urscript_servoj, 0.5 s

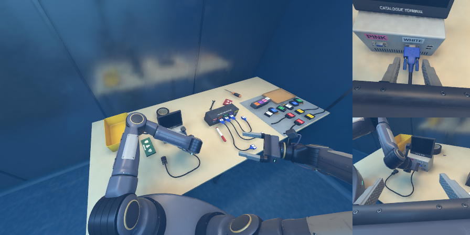R joints 46 11 11 113 49 77 50, 390 -240 1144, 31 89 -34, 94 -34 -3, 110. L joints 9 80 52 104 56 -98 129, 518 61 915, 59 40 -71, 56 -83 0, 42. Torso joints 589. Base. Camera 53 12 1605, 69 12 -71, 17 -99 0
servoj([0.8110, 0.1971, 0.1906, 1.9732, 0.8609, 1.3429, 0.8681]) # right
rq_move(0) # right
servoj([0.1517, 1.4005, 0.8996, 1.8099, 0.9736, -1.7177, 2.2489]) # left
rq_move(157) # left
set_torso([0.589])
set_base([0.000, 0.000, 0.0000])

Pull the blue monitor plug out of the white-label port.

servoj([0.1556, 1.4109, 0.8310, 1.7723, 0.8905, -1.6940, 2.2527]) # left
rq_move(145) # left
set_base([0.000, 0.000, -0.0003])
